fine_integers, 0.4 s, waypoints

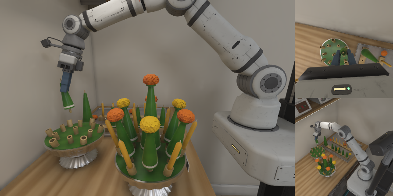R 768 12 1043, 23 18 -96, 30 -95 -10, 22. Base. Camera 441 547 1156, 3 -96 -26, -100 -4 0
76795,1240,104308,-29431,-4339,-3814,2156,0,0,0

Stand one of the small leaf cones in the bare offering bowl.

79023,5142,102638,-29493,-3460,-3219,2113,-1,0,-1
